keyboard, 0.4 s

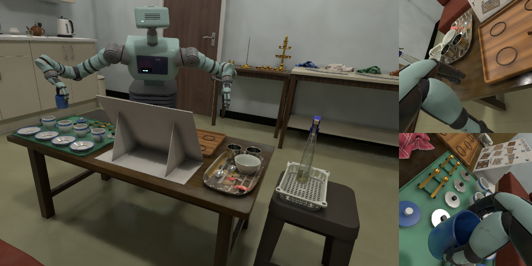R -726 349 1305, -1 100 0, 85 0 -53, 52, tips 13 6 105, 17 70 105, 3 71 105. L 164 332 1351, 0 100 0, -11 0 99, 81, tips 13 11 103, 18 -89 104, 3 -89 105. Base. Camera 497, 2 36 93, 100 -6 0

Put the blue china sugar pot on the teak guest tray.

R> d80 r18 s25 e3 x15
